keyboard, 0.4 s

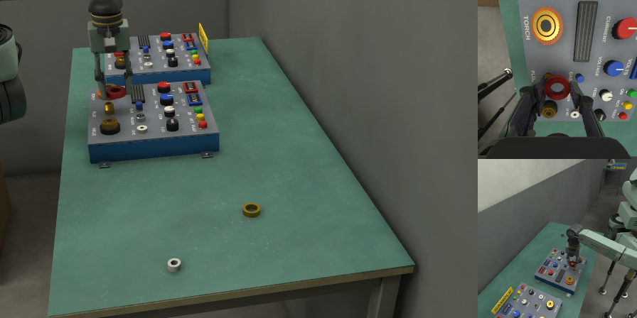R -273 550 1203, 1 100 1, 98 -1 21, 42. Base. Camera 664, 0 52 85, 100 -1 0

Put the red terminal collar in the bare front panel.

> a14 f12 s3 x6
